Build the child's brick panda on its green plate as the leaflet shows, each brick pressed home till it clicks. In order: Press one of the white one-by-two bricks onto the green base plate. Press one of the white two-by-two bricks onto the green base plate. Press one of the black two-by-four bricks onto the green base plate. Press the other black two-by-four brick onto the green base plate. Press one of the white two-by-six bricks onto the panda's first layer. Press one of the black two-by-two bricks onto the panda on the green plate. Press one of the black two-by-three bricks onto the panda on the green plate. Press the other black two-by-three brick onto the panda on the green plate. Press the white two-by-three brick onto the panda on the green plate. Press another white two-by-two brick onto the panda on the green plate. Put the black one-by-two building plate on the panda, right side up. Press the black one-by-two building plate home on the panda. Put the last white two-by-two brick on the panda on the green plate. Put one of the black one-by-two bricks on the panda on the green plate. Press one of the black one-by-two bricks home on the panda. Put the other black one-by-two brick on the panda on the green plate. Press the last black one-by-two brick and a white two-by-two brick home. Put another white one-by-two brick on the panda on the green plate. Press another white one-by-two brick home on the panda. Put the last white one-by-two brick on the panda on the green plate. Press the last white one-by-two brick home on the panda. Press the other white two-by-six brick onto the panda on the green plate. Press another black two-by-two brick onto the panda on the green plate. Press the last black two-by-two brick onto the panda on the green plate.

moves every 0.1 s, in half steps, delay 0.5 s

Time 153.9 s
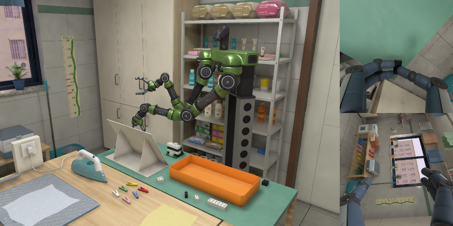C517 R435609798400500501500400500107t500437646i512561647m488561647e534666796 L437696754500600500402500518004t500510628i512489630m488488630e534643716

R504488498e500490500 L502488497e497488498
R504472498e500474500 L503472499e496470499
R504452498e496456499 L503454499e496454499
R503440499e493446500 L503442499e496446499
R503438499e490444501 L504438498e496444499
R503444499e496446499 L501444498e496446499
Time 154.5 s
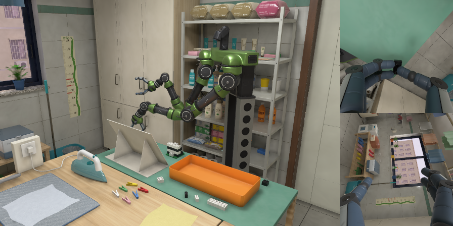C517 R435609798400500501500400500107t500437646i512561647m488561647e534666796 L437694754500600500402500518004t500510628i512489630m488488630e534643716

R502458497e507454500 L501456498e496448499
R502476497e510470499 Le497464501
Lt500497499i500504498m500503499
hold
hold
